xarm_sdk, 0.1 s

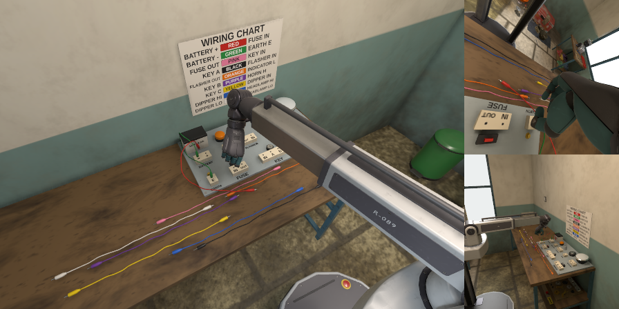R 677 249 158, 19 16 -97, -93 35 -12, 4, tips 18 31 104, 18 64 105, 6 36 87, -9 32 78, -19 32 70. Base. Camera 158 450 841, 61 -23 -76, -39 -92 -3
arm.set_servo_cartesian([677.2, 248.9, 157.6, -172.8, 12.7, -109.1])
arm.set_gripper_position(38)
arm.move_thumb(17.5, 31.2, 104.3)
arm.move_index(18.5, 64.1, 104.7)
arm.move_middle(6.2, 36.5, 86.7)
arm.move_ring(-9.1, 31.8, 78.3)
arm.move_little(-18.5, 32.3, 70.2)
base.move(0.0, 0.0, 0.0)

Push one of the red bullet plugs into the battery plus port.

arm.set_servo_cartesian([654.4, 238.1, 102.0, -172.1, -1.3, -109.1])
arm.set_gripper_position(39)
arm.move_thumb(17.5, 31.0, 104.3)
arm.move_index(18.6, 63.8, 104.7)
arm.move_middle(6.1, 36.6, 86.9)
arm.move_ring(-9.0, 30.9, 77.8)
arm.move_little(-18.2, 33.1, 70.1)
base.move(0.0, -0.2, 0.0)
